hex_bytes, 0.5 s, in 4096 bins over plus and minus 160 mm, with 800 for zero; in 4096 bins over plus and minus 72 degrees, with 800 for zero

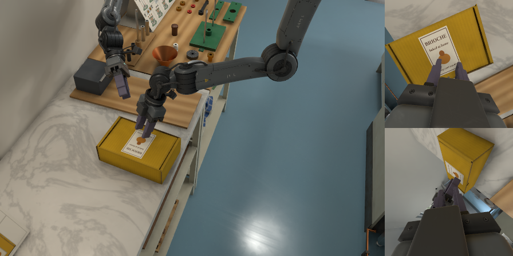R -189 903 930, 28 43 -86, 20 85 49, 24. L -119 972 827, -31 93 -22, -57 1 82, 36. Base. Camera 1078, 4 75 66, 100 -5 0

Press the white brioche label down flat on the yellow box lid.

8027FE7FD8008008004058BB577405800800800401800800800
